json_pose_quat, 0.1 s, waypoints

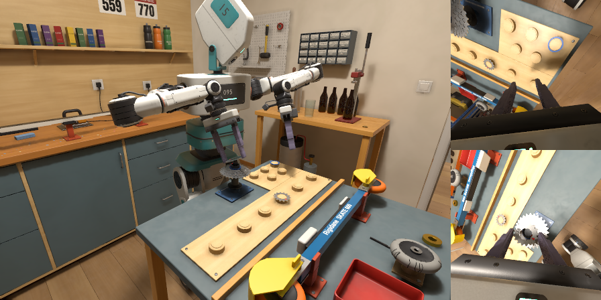R 374 -132 139, 39 12 -91, -76 -52 -39, 67. L 409 152 132, 43 -11 -90, -56 75 -36, 52. Base. Camera 1025 -619 481, -77 53 -36, 57 82 0
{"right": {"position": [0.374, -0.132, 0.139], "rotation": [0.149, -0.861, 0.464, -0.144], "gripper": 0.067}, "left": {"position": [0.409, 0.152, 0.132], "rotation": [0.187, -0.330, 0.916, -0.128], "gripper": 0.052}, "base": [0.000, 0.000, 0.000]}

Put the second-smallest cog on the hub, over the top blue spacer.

{"right": {"position": [0.377, -0.131, 0.131], "rotation": [0.114, -0.872, 0.467, -0.092], "gripper": 0.057}}
